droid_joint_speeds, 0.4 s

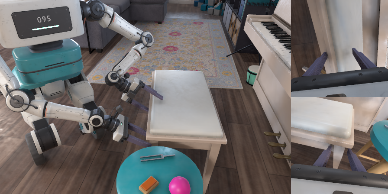R joints 31 -10 -71 51 -163 16 -169, 479 254 388, 46 71 -53, 84 -54 0, 60. L joints 16 57 -76 123 -17 -104 34, 340 397 450, 52 65 -56, 35 43 83, 96. Torso joints 59. Camera 1058 -162 1106, -68 47 -56, 57 82 0

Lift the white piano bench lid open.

[-0.02, -0.01, 0.03, 0.01, -0.04, 0.02, 0.01, 0.85, 0.00, 0.00, 0.00, 0.00, 0.00, 0.00, 0.00, 0.25, 0.000]
